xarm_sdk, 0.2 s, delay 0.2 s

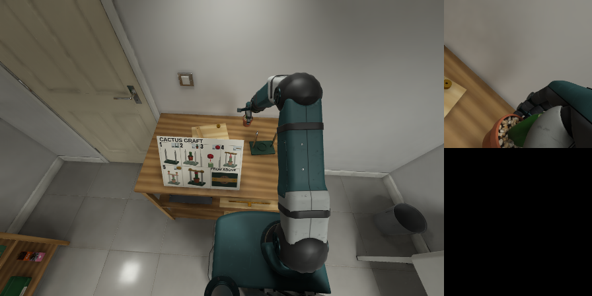R 701 71 205, -6 4 -100, 100 3 -5, 52, tips 16 12 124, 21 79 125, 4 79 125. Base. Head 3 56. Camera 11 177 925, 55 3 -83, 6 -100 0
arm.set_servo_cartesian([701.1, 70.8, 204.9, -176.9, -2.2, 91.4])
arm.set_gripper_position(458)
arm.move_thumb(15.7, 12.2, 124.3)
arm.move_index(21.1, 79.0, 125.3)
arm.move_middle(4.0, 78.8, 125.2)
base.move(0.0, 0.0, 0.0)
head.move(3.3, 56.3)

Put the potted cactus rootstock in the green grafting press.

arm.set_servo_cartesian([674.7, -22.2, 200.5, -174.5, -1.6, 84.1])
arm.set_gripper_position(326)
arm.move_thumb(16.8, 26.2, 123.0)
arm.move_index(21.2, 69.8, 124.2)
arm.move_middle(4.2, 73.7, 124.2)
